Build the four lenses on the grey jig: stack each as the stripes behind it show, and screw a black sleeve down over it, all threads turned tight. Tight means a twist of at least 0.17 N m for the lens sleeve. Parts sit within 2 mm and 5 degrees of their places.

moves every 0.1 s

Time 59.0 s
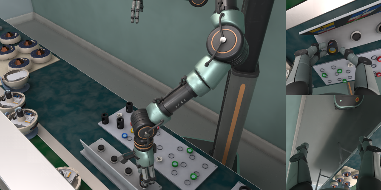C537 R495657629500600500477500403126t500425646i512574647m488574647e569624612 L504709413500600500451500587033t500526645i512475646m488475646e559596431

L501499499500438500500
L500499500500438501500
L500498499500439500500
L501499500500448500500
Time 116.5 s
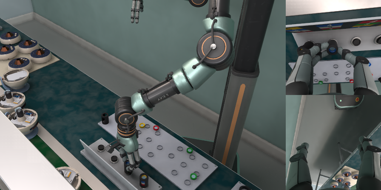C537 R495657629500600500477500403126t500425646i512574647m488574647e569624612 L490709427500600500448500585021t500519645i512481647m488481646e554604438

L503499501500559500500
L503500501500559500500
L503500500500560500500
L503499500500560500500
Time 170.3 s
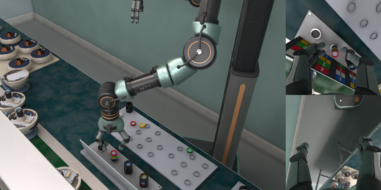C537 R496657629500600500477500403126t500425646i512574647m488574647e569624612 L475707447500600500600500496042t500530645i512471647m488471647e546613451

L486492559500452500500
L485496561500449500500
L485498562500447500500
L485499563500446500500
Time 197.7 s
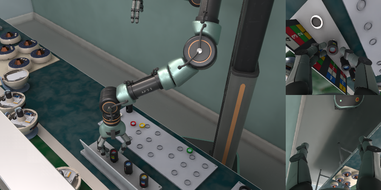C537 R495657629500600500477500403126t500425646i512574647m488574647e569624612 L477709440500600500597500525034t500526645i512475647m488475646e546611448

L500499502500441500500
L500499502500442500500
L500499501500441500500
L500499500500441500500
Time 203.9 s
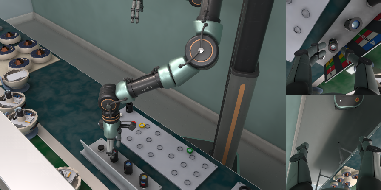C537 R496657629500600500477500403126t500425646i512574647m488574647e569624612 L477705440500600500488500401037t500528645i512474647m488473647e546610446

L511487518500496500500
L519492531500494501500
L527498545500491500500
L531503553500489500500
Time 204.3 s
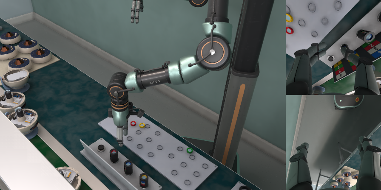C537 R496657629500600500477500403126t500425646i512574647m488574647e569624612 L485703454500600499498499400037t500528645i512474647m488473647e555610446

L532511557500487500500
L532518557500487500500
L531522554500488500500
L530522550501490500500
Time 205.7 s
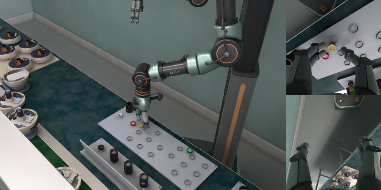C537 R496657629500600500477500403126t500425646i512574647m488574647e569624612 L503715486500600500523500403037t500528645i512474647m488473647e572621472

hold
hold
L500506500t500492500i500509500m500509500
L500512500t500488500i500512500m500512500
L500511500t500491500i500508500m500509500
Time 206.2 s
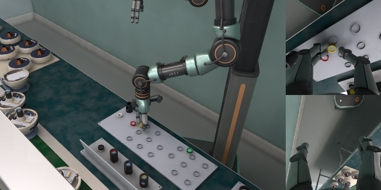C537 R496657629500600500477500403126t500425646i512574647m488574647e569624612 L502718486500600500523500403022t500520646i512481647m488481647e571622473

L501506500t500497499i500503499m500503499
Lt500497500i500503500m500504500
L501502500t500497499i500503499m500502499
hold
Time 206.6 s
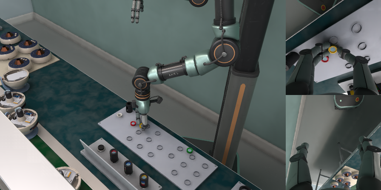C537 R496657629500600500477500403126t500425646i512574647m488574647e569624612 L502719486500600500523500403017t500518645i512484646m488484646e570622474

Lm500502499
L501501500
L501500500
L501497500
L501492500
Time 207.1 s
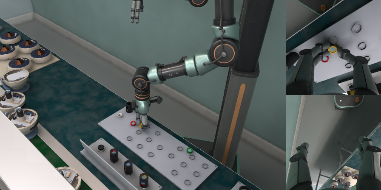C537 R496657629500600500477500403126t500425646i512574647m488574647e569624612 L502719486500600500523500403016t500518645i512484646m488484646e571622474

L500486499
L497482496
L487484487
L475489478m500502500
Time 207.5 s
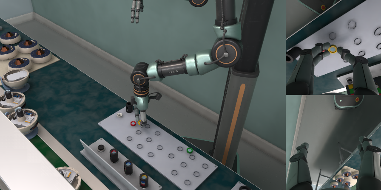C537 R496657629500600500477500403126t500425646i512574647m488574647e569624612 L500713484500600500523500403016t500518645i512484646m488484646e571621470

L461494469
L453497462
L450499459
L452499460
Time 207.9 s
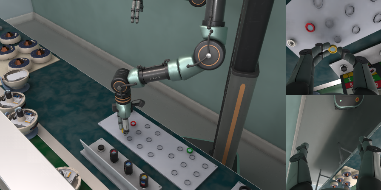C537 R495657629500600500477500403126t500425646i512574647m488574647e569624612 L482712469501600500523500403016t500518645i512484646m488484647e553619462

L454500462
L458501464
L469501474
L479501483
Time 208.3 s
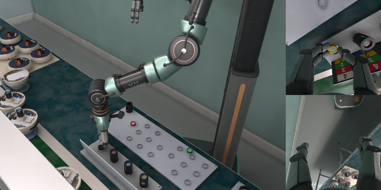C537 R495657629500600500477500403126t500425646i512574647m488574647e569624612 L464712455500600500523500403016t500518645i512484646m488484647e534615462

L492501492
L498499497
hold
hold
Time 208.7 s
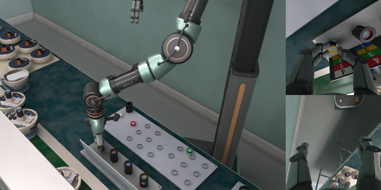C537 R496657629500600500477500403126t500425646i512574647m488574647e569624612 L462713453500600500523500403016t500518645i512484646m488484647e530614462

hold
hold
L503501502499500504500
L505501503498500507500
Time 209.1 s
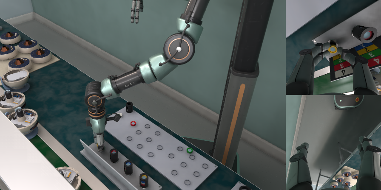C537 R495657629500600500477500403126t500425646i512574647m488574647e569624612 L462713453497600499523500403016t500518645i512484646m488484647e532615462

L506502503498500508500
L503502501498500508500
L501504501499500506500
L500504501
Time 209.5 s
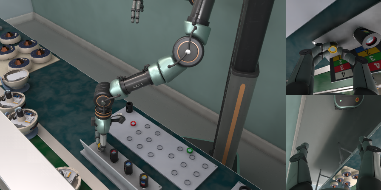C537 R496657629500600500477500403126t500425646i512574647m488574647e569624612 L463715453488599497523500403016t500518645i512484646m488484647e539616461

hold
L500501500
L501500500
hold
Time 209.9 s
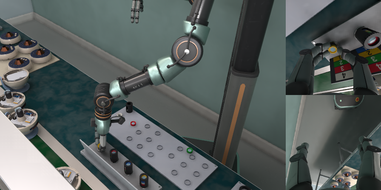C537 R496657629500600500477500403126t500425646i512574647m488574647e569624612 L463715453488599497523500403016t500518645i512484646m488484647e538616461

hold
hold
L501500501500499500500i500501500
L501499501500498500500t500499500m500501500
Lt500501500i500499500m500499500
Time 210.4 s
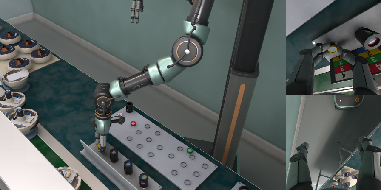C537 R496657629500600500477500403126t500425646i512574647m488574647e569624612 L463715454488599497524500403016t500518645i512484646m488484647e538617461

Lt500502500i500498500m500498500
Lt500504500i500496500m500496500
L501498500t500505500i500495500m500495500
L501495500500500499500t500508500i500491500m500491500
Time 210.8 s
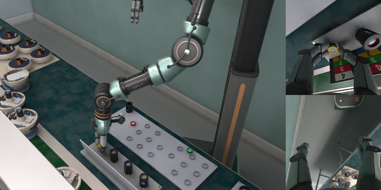C537 R495657629500600500477500403126t500425646i512574647m488574647e569624612 L463715454488599497525500403023t500521645i512481646m488481647e538617461

L501490500
L501483500500500499500
L502477500
L506477500500498499500
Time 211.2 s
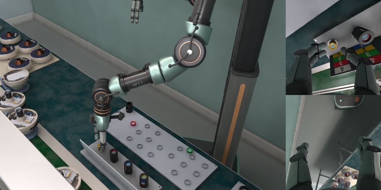C537 R495657629500600500477500403126t500425646i512574647m488574647e569624612 L463710453489599497525499403036t500527645i512474646m488474647e541616458

L514480500501496498500
L531488499501490498500
L547494499501485499500
L560498499501481499500
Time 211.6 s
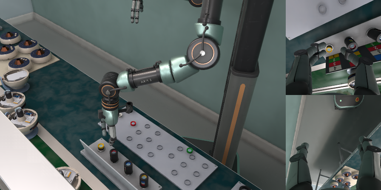C537 R495657629500600500477500403126t500425646i512574647m488574647e569624612 L474704453492600496537500407037t500527645i512474646m488473647e552613451

L566498499501480499500
L566499499501479499500
L567499499501478498500
L565500499501479498500
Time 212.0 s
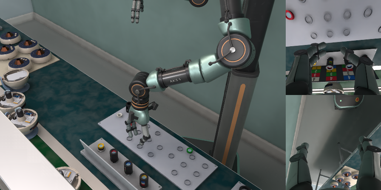C537 R496657629500600500477500403126t500425646i512574647m488574647e569624612 L501704453495600496563500422037t500527645i512474646m488473647e571605441

L567502499501479499500
L566508499501479499500
L566514499501479499500
L565520499502479499500
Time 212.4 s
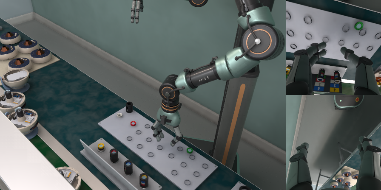C537 R495657629500600500477500403126t500425646i512574647m488574647e569624612 L528707453498600496583500444037t500527645i512474646m488473647e587596438

L560521499502481499500
L545517499501486499500
L530511500501491499500
L514505500501495500500
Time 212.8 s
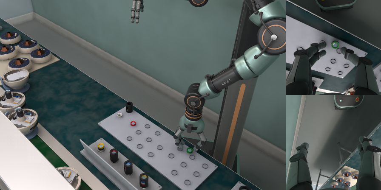C537 R496657629500600500477500403126t500425646i512574647m488574647e569624612 L548715452500600498593500463037t500527645i512474646m488473647e596594443

L504501500501498500500
L501500499502500499500
hold
hold
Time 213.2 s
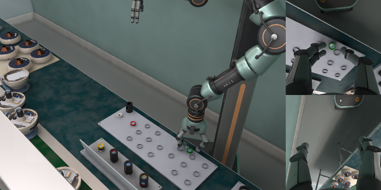C537 R496657629500600500477500403126t500425646i512574647m488574647e569624612 L549715452500600500593500464037t500527645i512474646m488473647e596593442

L500499501
hold
hold
L501506501t500496500i500504500m500504500
L500512501t500489500i500511500m500512500
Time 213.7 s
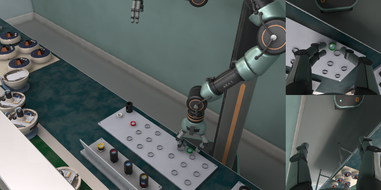C537 R496657629500600500477500403126t500425646i512574647m488574647e569624612 L549717452500600500593500464034t500526645i512475646m488475647e596594443

L500511501t500489500i500511500m500512500
L500506501t500498500i500501500m500502500
Lt500497499i500502499m500502499
Lt500497499i500502499m500502499
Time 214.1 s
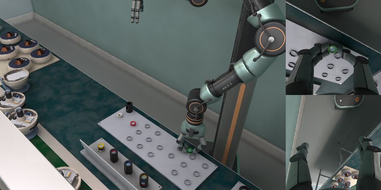C537 R496657629500600500477500403126t500425646i512574647m488574647e569624612 L549719452500600500593500464019t500518645i512482646m488482646e596597445

L501501500i500503500
hold
Lm500502500
L501500500
L501497500
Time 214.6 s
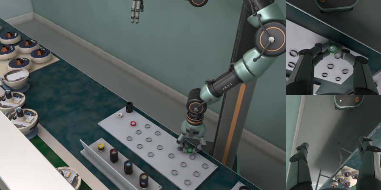C537 R496657629500600500477500403126t500425646i512574647m488574647e569624612 L549719452500600500593500464016t500517645i512483646m488484646e596597445

L499492500
L492484500
L483479500
L465478501
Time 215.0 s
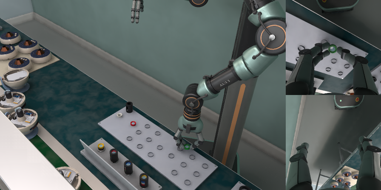C537 R496657629500600500477500403126t500425646i512574647m488574647e569624612 L544713452500600500593500464016t500517645i512483646m488484646e595594441

L449481502
L440488502
L437494502
L437498501
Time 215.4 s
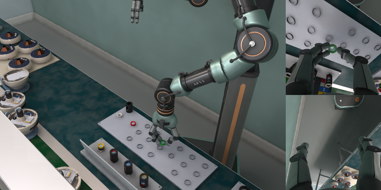C537 R495657629500600500477500403126t500425646i512574647m488574647e569624612 L519708453500600500593500464016t500517645i512483646m488484646e582599439

L436499502
L438499502
L437499502
L438499502
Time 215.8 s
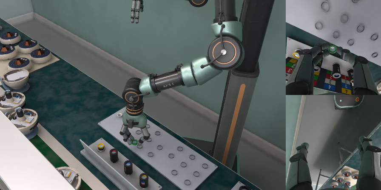C537 R495657629500600500477500403126t500425646i512574647m488574647e569624612 L492709453501600500593499464016t500517645i512483646m488484646e564610446

L437499502
L440501501
L444504501
L457504502
